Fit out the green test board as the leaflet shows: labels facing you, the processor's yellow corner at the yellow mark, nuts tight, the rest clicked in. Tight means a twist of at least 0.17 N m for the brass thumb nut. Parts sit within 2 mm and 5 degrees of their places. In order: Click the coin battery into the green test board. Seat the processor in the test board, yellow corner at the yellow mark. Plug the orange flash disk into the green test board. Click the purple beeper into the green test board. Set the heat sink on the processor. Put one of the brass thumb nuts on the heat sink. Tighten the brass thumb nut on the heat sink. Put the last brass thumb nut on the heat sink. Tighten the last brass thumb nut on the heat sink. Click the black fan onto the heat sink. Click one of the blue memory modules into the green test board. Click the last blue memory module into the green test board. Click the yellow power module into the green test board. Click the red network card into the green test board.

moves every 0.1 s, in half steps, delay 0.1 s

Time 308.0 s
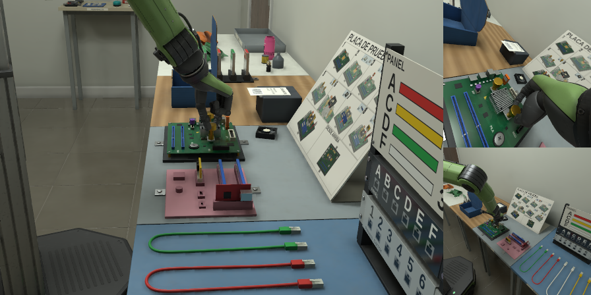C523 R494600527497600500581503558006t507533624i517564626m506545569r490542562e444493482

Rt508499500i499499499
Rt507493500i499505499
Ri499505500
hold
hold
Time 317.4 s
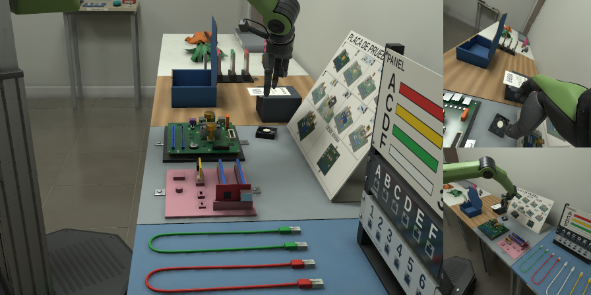C523 R530588554492600501522501598062t515508624i524586625m506585625r490540566e478494517

R502550500e500548500
R502550500e500546500
R502548502e500546500
R502548502e500546500
R502548502e500546500
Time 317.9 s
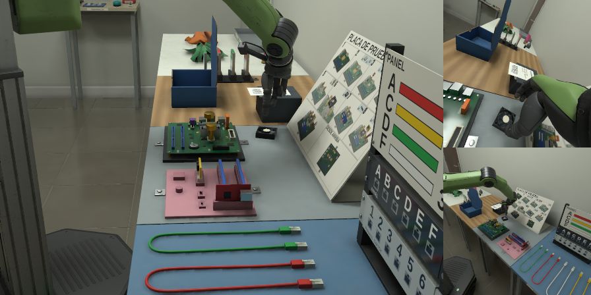C523 R530600554492600501522501598062t515508624i524586625m506585625r490540566e478507517

R502546500e500546500
R502536500e500544500
R502522502e500530500
R500510502
hold
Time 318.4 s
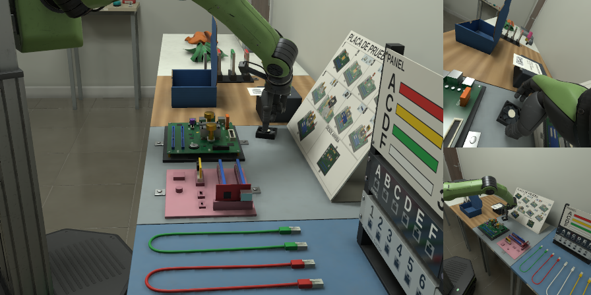C523 R530609554491600502522500598062t515508624i524586625m506585625r490540566e478516517

hold
hold
hold
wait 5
R500504500
R500506500
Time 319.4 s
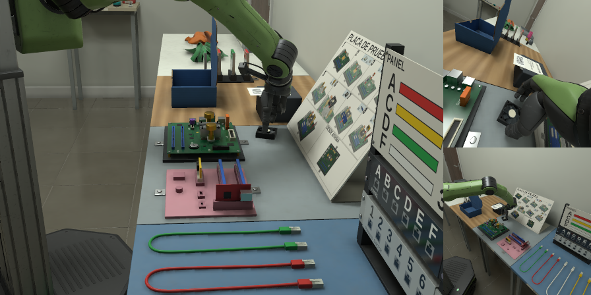C523 R530609554491600502522500598062t515508624i524586625m506585625r490540566e478516517

R500506500
R500506500e500508500
R498510500e500514500
R500510500e500514500
R500508502e500510500
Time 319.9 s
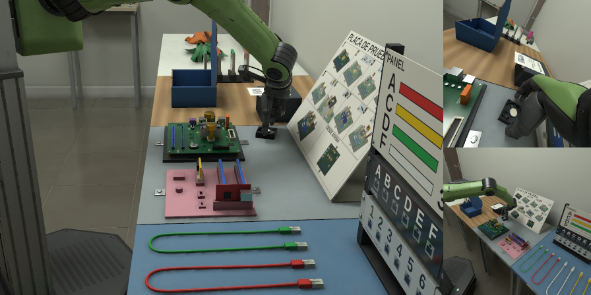C523 R530611554491600502522500598062t515508624i524586625m506585625r490540566e478518517

R500508502e500510500
R498508500e500512500
R500508500e500510500
R500506500e500508500
R500504500e500506500
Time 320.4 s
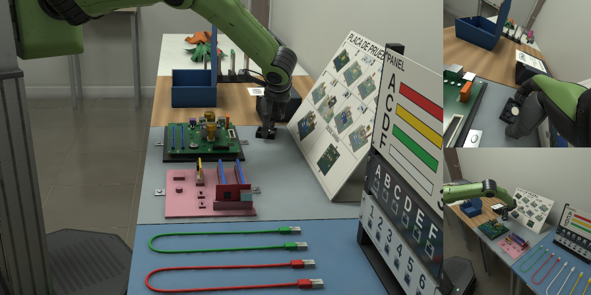C523 R530614554491600502522500598062t515508624i524586625m506585625r490540566e478520517

R500502500e500504500
hold
hold
hold
Rt500506500i500495500m500495500
hold
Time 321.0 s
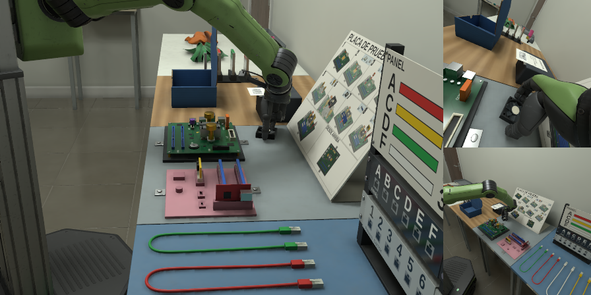C523 R530614554491600502522500598061t515509624i524585625m506585625r490540566e478521517

Ri500495500m500495500
Rt500504500i500495500m500495500
Rt500504500i500495500m500495500
Rt500504500i500495500
Rt500499500i500499500m500501500
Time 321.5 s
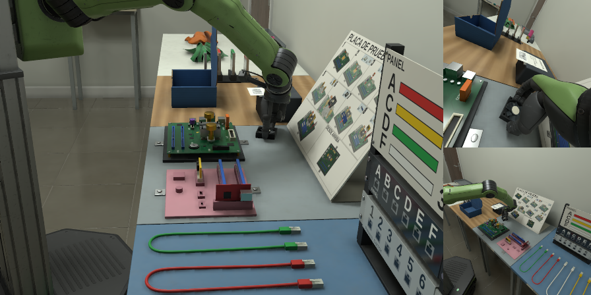C523 R530614554491600502522500598048t515515624i524577626m506577625r490540566e478521517

Rt500506500i500497500m500498500
Rt501514498i499494499m500495499r500500497
Rt502520497i499491499m500491498
Rr500500497
Rt501519496i499489498m500490497r500500497
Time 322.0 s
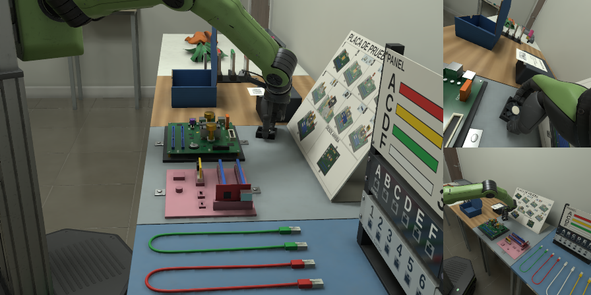C523 R530614554491600502522500598045t515517624i524577626m506577625r490540563e478521517

Rm500490498
Rr500500497
Rr500501497
R498498500
R498490500e500490500
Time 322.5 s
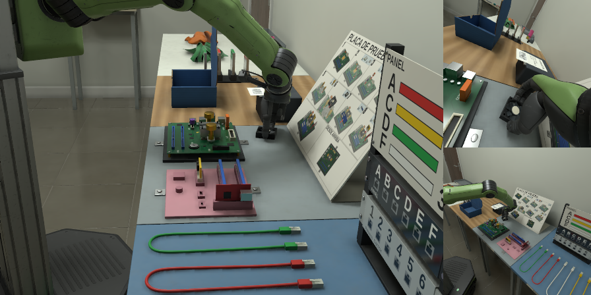C523 R530614554491600502521500598045t515517624i524576625m507576625r490541558e478521517

R500474500r500501498e500476500
R500460500e500460500
R498448500e500454500
R498440500t502520497r500501499e500450500
R498442500e500450500
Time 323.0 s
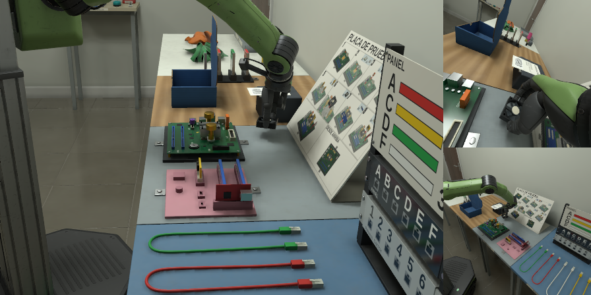C523 R530604554491600502521500598045t515517624i524576625m507576625r490542556e478511517

R496446501e500452500
R496448501e500452500
R496452501e500454500
R496450501e500454500
R496452499e500454500
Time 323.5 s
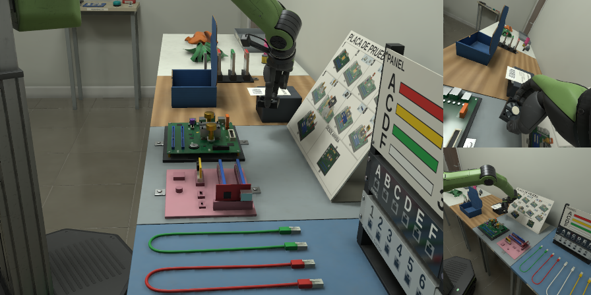C523 R530591554490600503521499598045t515517624i524576625m507576625r490543556e478498517

R498450498e500454500
R496454499e500454500
R496460501e500456500
R496474501e500470500
hold
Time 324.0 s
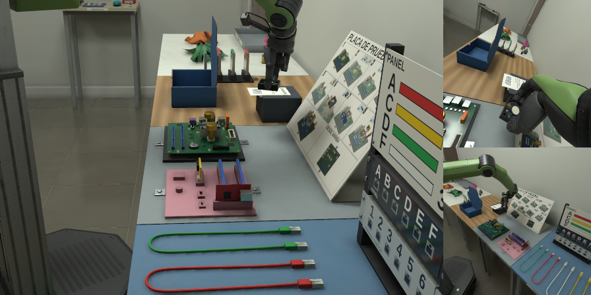C523 R530580554491600502521500598045t515517624i524576625m507576625r490543556e478487517

hold
hold
hold
hold
B500500498
B500500489
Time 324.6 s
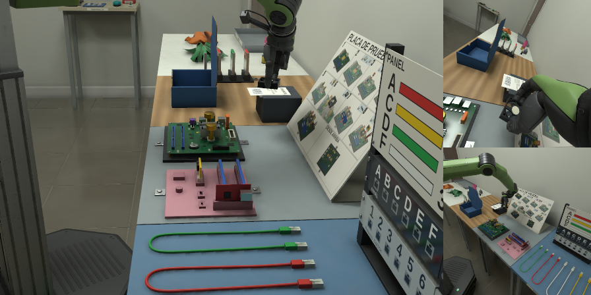C523 R530580554491600502522500598045t515517624i524576625m507576625r490543556e478487517

B500500473
R500498498 B500500455
R499498494 B500500440
B500500432
B500500429
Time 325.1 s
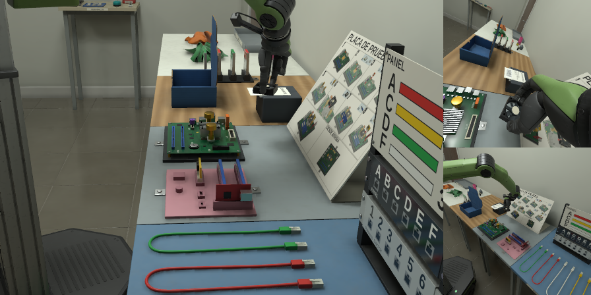C523 R524580532491600503535500594045t515517624i524576625m507576625r490543556e465487500

R498500500 B500500433
R500500502500500500500 B500500441
B500500454
B500500471
R503498504
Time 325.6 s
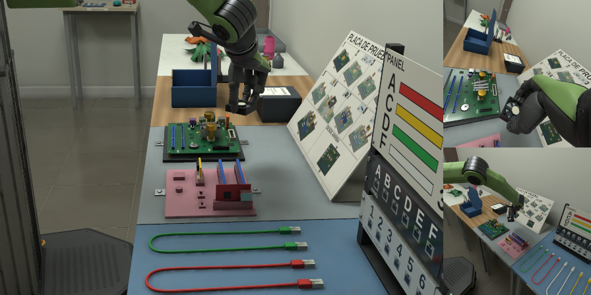C523 R509580501492600505554500584045t515517624i524576625m507576625r490543556e447487484

R503498506
hold
hold
hold
R500512516498510502500
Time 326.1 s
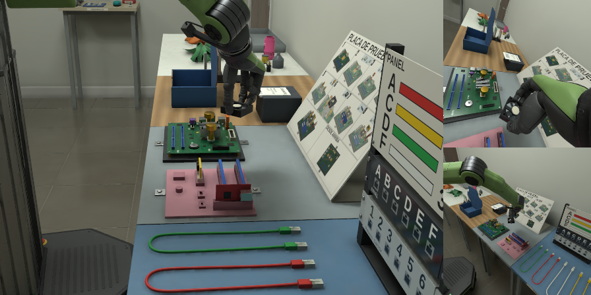C523 R508580500492600505554500584045t515517624i524576625m507576625r490543556e447487484

R501524534498520502500
R497534553496530503500
R494536561496536503500
R489534566498540502500
R484530565500540500500
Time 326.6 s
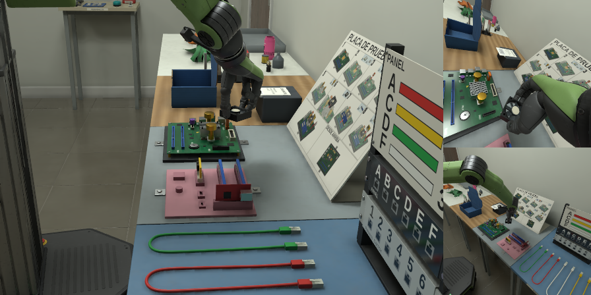C523 R508587511491599504572504570045t515517624i524576625m507576625r490543556e448486485

R480522563500540500500
R474516562502540500500
R469510559502540498500
R467502555503540496500
R464494551503540496500
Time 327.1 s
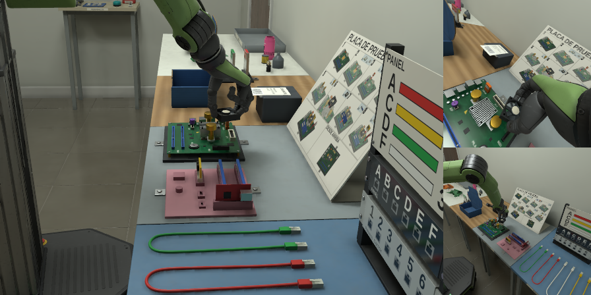C523 R501592527493599508592503540045t515517624i524576625m507576625r490543556e449485485

R462490545505538495500
R464488535505532495500
R471486526503524496500
R484490514501514496500
hold
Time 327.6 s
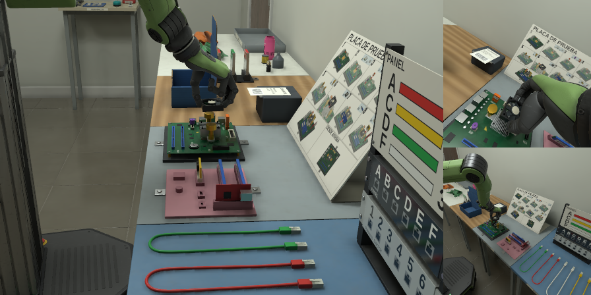C523 R493589537501599513599498513045t515517624i524576625m507576625r490543556e449484486

hold
hold
hold
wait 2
R500506500e502504502
R500518500e502518502
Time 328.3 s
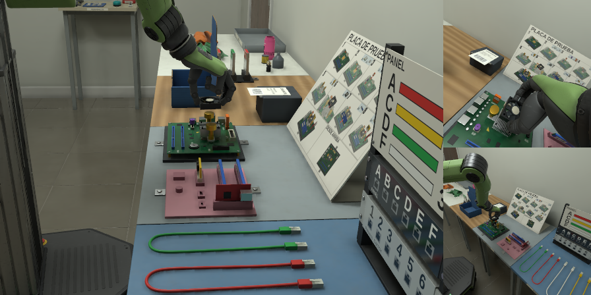C523 R493589537501599513599497512045t515517624i524576625m507576625r490543556e449485486

R500536500e502534502
R500546500e502544502
R500544502e502544502
R500532502e502530502
R500514502500500500500
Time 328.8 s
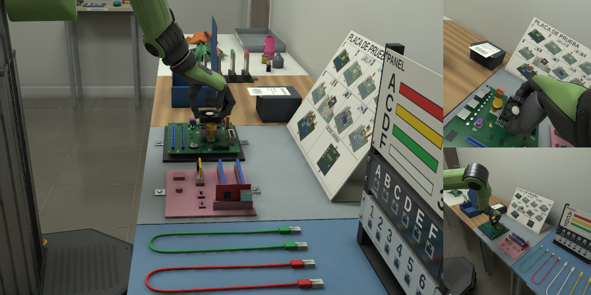C523 R493599537501599513599497512045t515517624i524576625m507576625r490543556e449494486

hold
hold
hold
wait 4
R500498500
R500496500
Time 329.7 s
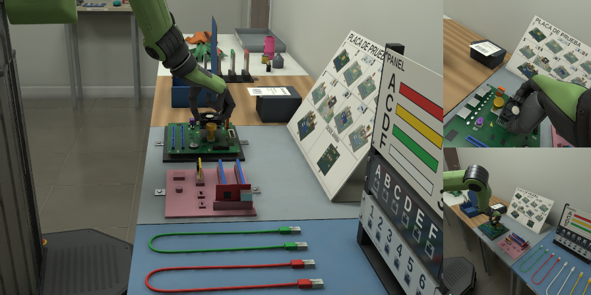C523 R493599537501599513599497512045t515517624i524576625m507576625r490543556e449494486

R500494500
hold
hold
R500504500494502503500
R500506502490504503500
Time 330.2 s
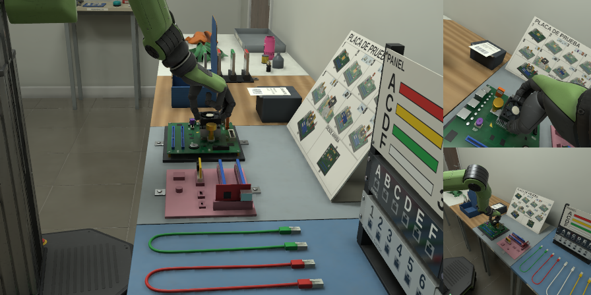C523 R493599537501599511599498511045t515517624i524576625m507576625r490543556e450493487

R503504504492502501500
R501502504
Rt502520496i500491499m499490498
hold
hold
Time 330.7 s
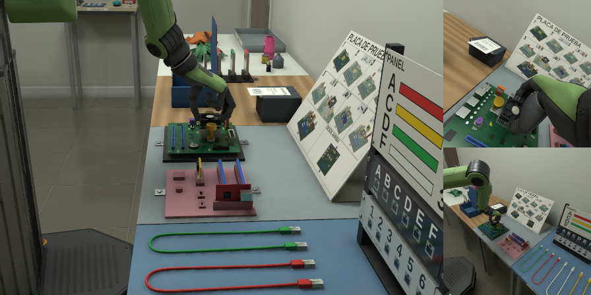C523 R493599537500600508599499511045t515517624i524577626m506576625r490543556e454491491

R500506502e500506500
R500510502e500512500
R500512500e500512502
hold
hold
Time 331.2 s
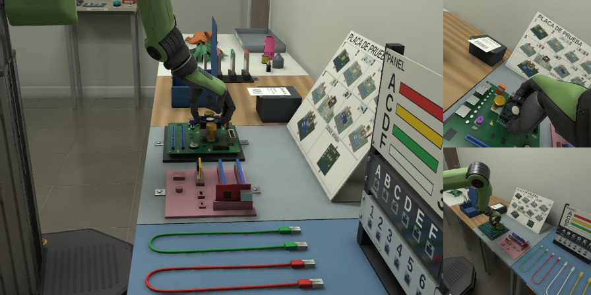C523 R493601537500600508599499511045t516517624i524577626m506576625r490543556e454493491

hold
Rt502524495i499488498m499488497
Rt503536489i498482496m499482494
Rt504539486i498480495m499480493
Rt504541486i498478495m500479493
hold
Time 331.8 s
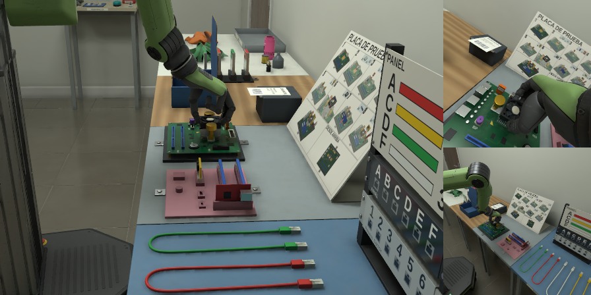C523 R493601537500600508599499511044t516518624i524576625m505576625r490543556e454493491

hold
hold
R500504500
R500508500
R500508500
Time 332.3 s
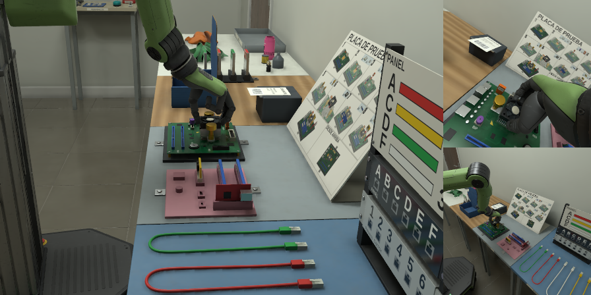C523 R493602537501600508599498511044t515517624i525576625m506576625r490543556e454494491

hold
hold
hold
R500508498
R500510498
hold
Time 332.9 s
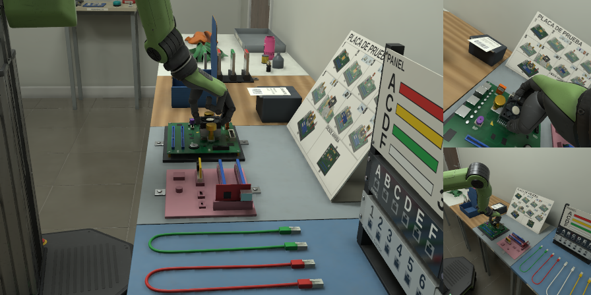C523 R493602537501600508599498510044t515517624i525575625m506575625r490543556e455494492

hold
hold
hold
R498504498
R498498498e495496495
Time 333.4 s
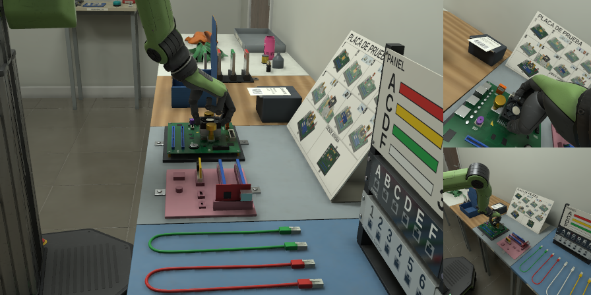C523 R493602537501600508599498510044t515516624i524575625m506575625r490543556e455494492

R498496498e497492494
hold
hold
hold
R500500502500500500500
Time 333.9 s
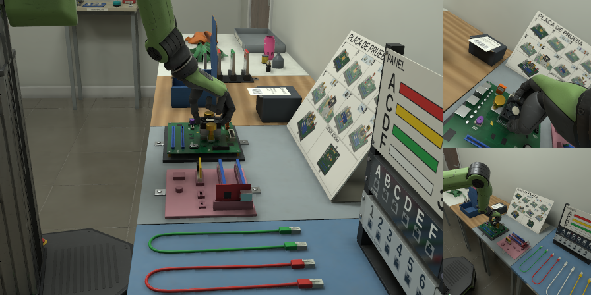C523 R493602537500600508599499510044t515517624i524575625m506575625r490543556e455493492

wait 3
Rt502528493i498486497m500487496
Rt500507499i500497499m500497499
Rt500499500i500501500m500501500
Rt500498500i500502500m500502500
Rt500497500i500503500m500503500
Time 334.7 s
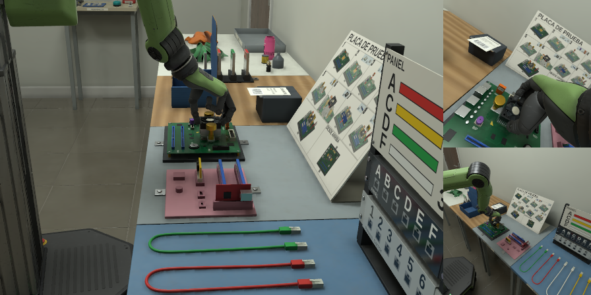C523 R493602537500600508599499510047t515514624i524577625m506577625r490543556e455493492

Rt500495500i500505500m500505500r500500501
Rt500493500i500508500m500508500r500499505
Rt500496500i500504500m500504500
Rt500499500i499502500r500499505
Rt500502500r500499505
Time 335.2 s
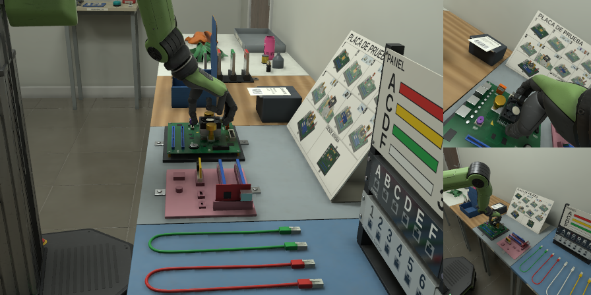C523 R493602537500600508599499510061t515508624i524584625m506584625r490542560e455493492

Rr500499505
hold
hold
R500498500
R500488500e498488498
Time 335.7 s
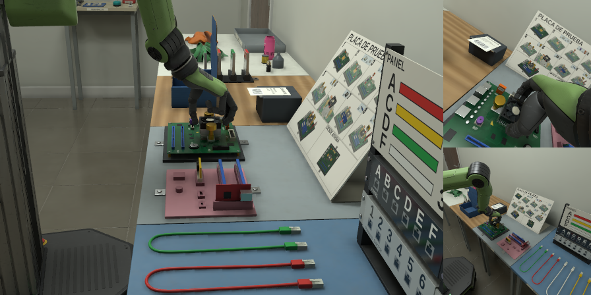C523 R493602537500600508599499510059t515510624i523584625m506583625r490541566e455493492

R500470500e498472498
R498452500e495460495
R498444500e491456491
R500444498e493454491
R500450498e498454498
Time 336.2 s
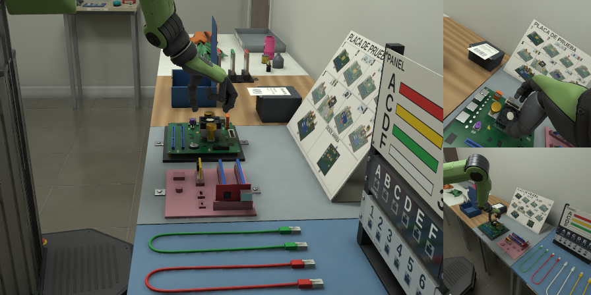C523 R493591537501600508599498511059t515510624i523584625m506583625r490541566e454483491

R500464498e507456507
R500482500e507474509
hold
hold
hold
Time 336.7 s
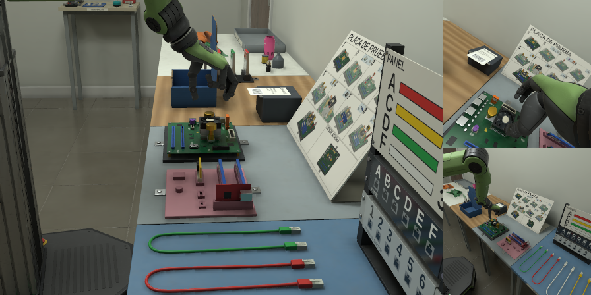C523 R493586537500600508599499510059t515510624i523584625m506583625r490541566e455477492

hold
R512506482t500504500i500496500m500496500
R525514460498500498500t500512500i500488500m500488500
R536522435i500488500m500488500
R538526418498500498500t500511500i500488500m500488500
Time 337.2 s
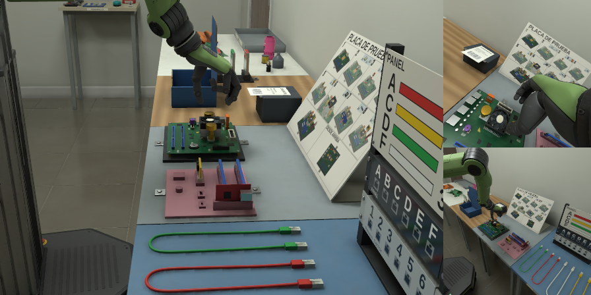C523 R498589530501600507599499510040t515519624i524574626m506574625r490541566e451481488

R535528411496500499500t500510500i500489500m500489500
R528526407t500509500i500495500m500495500
R520526407496502499500t500503500i500495500m500495500
R514526405496502499500t500501500i500499500m500499500
R505526404t501508497i500494498m500494498r500500499
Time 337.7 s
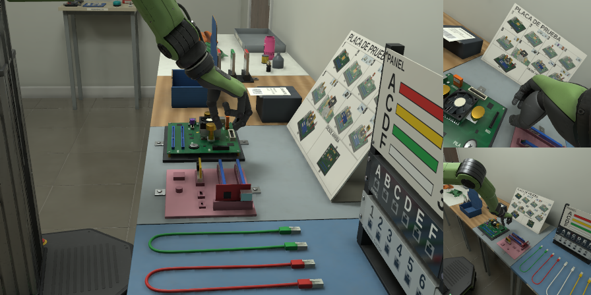C523 R504596506502600504599498510021t515528625i524564626m506564625r490541566e441490479

R499526403496500501500t500502500i500499500m500499500r500499500
R491526404496500501500t501511497i499494498m500495498r500500499
R486524409494500501500t502518494i499491497m500492496r500500497
R484520423t500498501i500502501m500502501r500500501
R484514442i501505502m500505502
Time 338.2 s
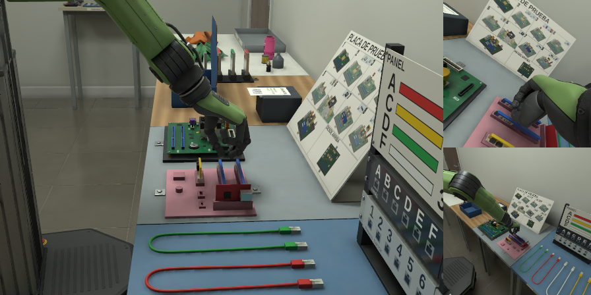C523 R502602482501600501599499510000t516543620i523556623m506557622r490540564e431498473

R492508469
hold
R500500500
Rt500499500
R500500500
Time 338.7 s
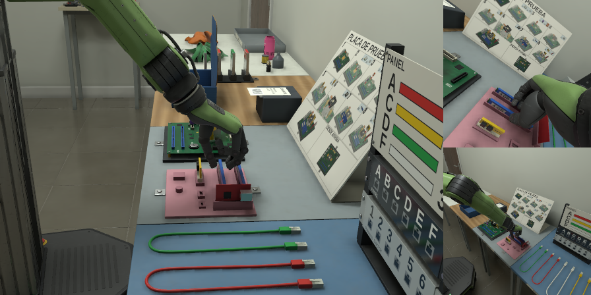C523 R500603478501600501599499510017t515531624i524563626m506563625r490540566e429499472

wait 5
R500498502
hold
hold
hold
R504496499498500502500
R506496497499500506500
R506496497
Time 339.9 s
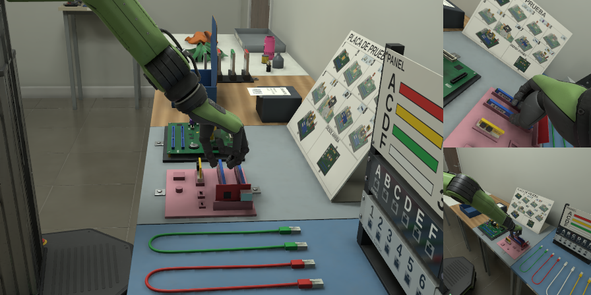C523 R501602478499600500599501510018t515531624i524563626m506563625r490540566e432498473

R502498500
hold
hold
hold
hold
R500500502
